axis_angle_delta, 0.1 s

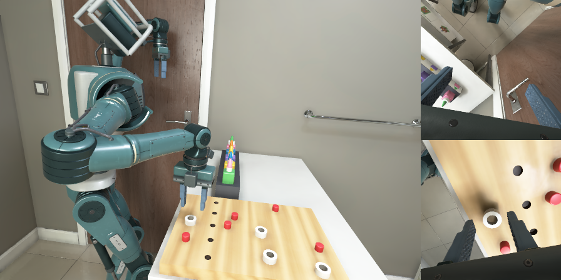R 209 -425 91, 0 0 -100, 76 -65 0, 48. L 265 147 427, 0 0 -100, 0 100 0, 110. Base. Camera -46 -980 479, 45 84 -29, 89 -45 7

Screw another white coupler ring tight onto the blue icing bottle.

right position: -0.9 -0.9 -1.6; rotation: 0.00 0.00 1.00 5.7
left position: 0.0 0.0 0.0
base: 0.0 0.0 0.0
